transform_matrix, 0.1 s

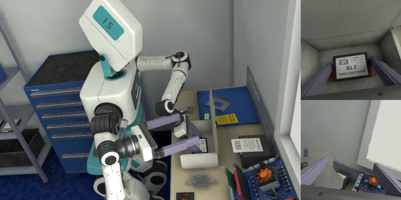R 358 -345 334, 91 42 -7, 42 -91 4, 128. L 402 -119 32, 50 1 -87, 0 -100 0, 109. Base. Camera 400 -1040 946, -16 81 -57, 98 7 -17
right matrix: 0.045 0.421 0.906 0.358 0.069 -0.906 0.418 -0.345 0.997 0.044 -0.070 0.334; gripper: 0.128
left matrix: 0.866 0.004 0.499 0.402 0.002 -1.000 0.005 -0.119 0.499 -0.004 -0.866 0.032; gripper: 0.109
base: 0.000 0.000 0.000

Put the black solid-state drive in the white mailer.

left matrix: 0.867 0.003 0.498 0.401 0.002 -1.000 0.003 -0.119 0.498 -0.001 -0.867 0.032; gripper: 0.111
